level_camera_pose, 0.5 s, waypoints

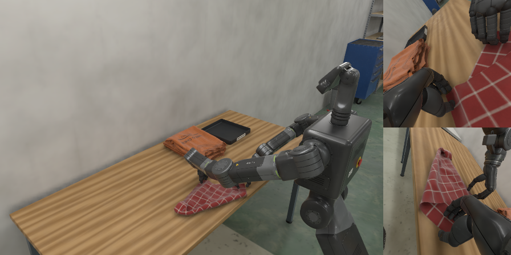R 290 977 1324, -1 100 0, -99 -1 -16, 34, tips 15 21 124, 21 70 125, 4 70 125, -13 71 121, -28 72 109. L 82 976 1375, -1 100 0, -50 0 -86, 22, tips 15 -27 124, 21 -64 126, 4 -64 126, -13 -65 122, -28 -68 110. Base. Camera 992, 1 43 90, 100 -2 0
R573744581499600500401499484034t500500500i500500500m500500500r500500500l500500500 L521744594499600500450500414022t500500500i500500500m500500500r500500500l500500500 B500500500

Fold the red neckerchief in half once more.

R571745581499600500401499484012t501506500i500492500m500491500r500492500l500490500 L520745593500600500450500414004t501491500i500512500m500511500r500511499l501512500
